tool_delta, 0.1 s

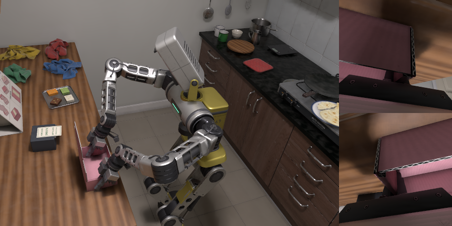R -305 1116 1100, -47 86 -19, 37 0 -93, 9. L -226 1117 904, -54 81 -22, 37 0 -93, 9. Base. Camera 1141, 5 60 79, 100 -8 0

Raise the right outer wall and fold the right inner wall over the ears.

R503500503500492500501 L500500500500500500491 B500500500
